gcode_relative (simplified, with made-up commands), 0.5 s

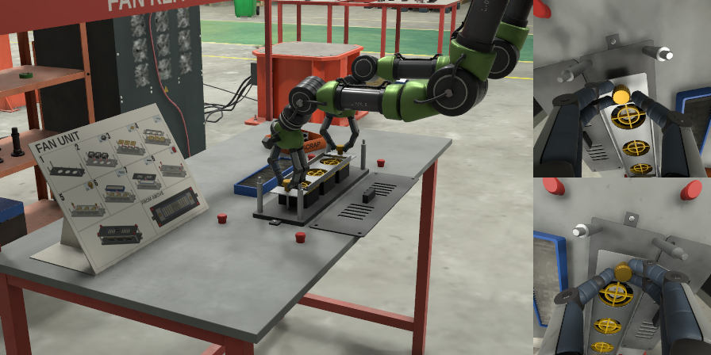R 583 -173 90, 0 0 -100, -95 -31 0, 18, tips 0 -19 145, 12 17 146, -12 16 146. L 583 169 90, 0 -1 -100, 95 -30 0, 24, tips 0 21 145, 12 -20 146, -12 -20 146. Base. Camera -132 1615 647, 45 -83 -32, -88 -47 -1

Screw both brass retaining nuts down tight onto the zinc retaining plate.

T1 G91 G1 X-0.8 Y0.4 Z-0.5 A0.1 B0.4 C51.8 S32.8
T1 M100 (thumb) 0.0 -8.0 0.4
T1 M100 (index) 0.0 7.9 0.5
T1 M100 (middle) 0.0 9.1 0.5
T2 G91 G1 X-1.0 Y0.2 Z-0.4 A0.4 B0.3 C-49.9 S1.6
T2 M100 (thumb) 0.0 -10.0 -2.5
T2 M100 (index) 0.0 8.7 -1.8
T2 M100 (middle) 0.0 8.7 -2.0
